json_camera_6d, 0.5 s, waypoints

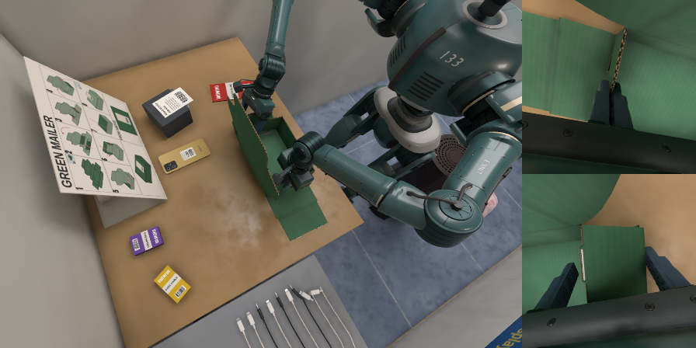R -45 -167 853, -36 68 63, -55 -71 45, 87. L 78 29 779, -18 45 87, -46 -82 33, 3. Base. Camera 766, 7 -41 -91
{"right": {"position": [-0.045, -0.167, 0.853], "rotation": [-0.752, 0.187, -0.632, -0.550, -0.705, 0.447], "gripper": 0.087}, "left": {"position": [0.078, 0.029, 0.779], "rotation": [-0.867, 0.344, -0.360, -0.463, -0.822, 0.331], "gripper": 0.003}, "base": [0.000, 0.000, 0.000]}

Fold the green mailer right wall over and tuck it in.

{"right": {"position": [-0.026, -0.172, 0.821], "rotation": [-0.820, 0.276, -0.501, -0.571, -0.433, 0.697], "gripper": 0.104}, "left": {"position": [0.078, 0.030, 0.781], "rotation": [-0.870, 0.342, -0.354, -0.459, -0.825, 0.330], "gripper": 0.003}, "base": [0.000, 0.000, 0.000]}
